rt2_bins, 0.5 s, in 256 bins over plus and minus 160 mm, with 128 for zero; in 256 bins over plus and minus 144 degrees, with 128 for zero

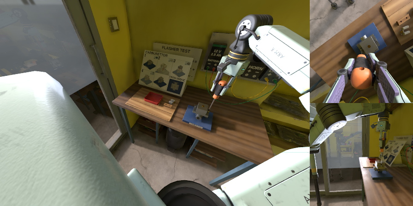R 731 109 1051, -2 0 -100, 31 95 0, 31. Base. Camera 216 57 1353, 52 50 -69, 69 -73 0

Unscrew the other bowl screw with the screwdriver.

0 131 131 128 128 128 71 209 128 128 128
